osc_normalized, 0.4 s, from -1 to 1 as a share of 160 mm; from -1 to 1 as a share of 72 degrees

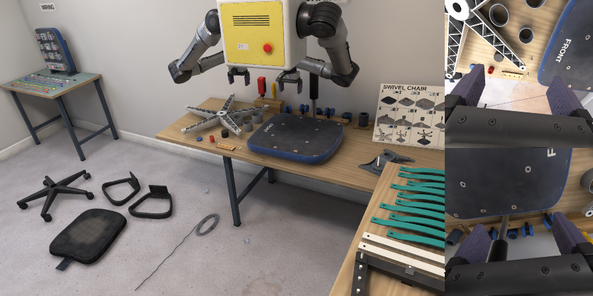R 374 63 899, 0 0 -100, 0 100 0, 94. L 295 338 949, 0 0 -100, 0 -100 0, 94. Base. Camera -1225 -672 1640, 67 53 -52, 55 -82 -14

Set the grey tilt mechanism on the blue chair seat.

[0.010, -0.174, -0.012, 0.053, 0.040, 0.097, -1.00, 0.000, 0.000, 0.000, 0.000, 0.000, 0.000, -1.00, 0.000, 0.000, 0.000]
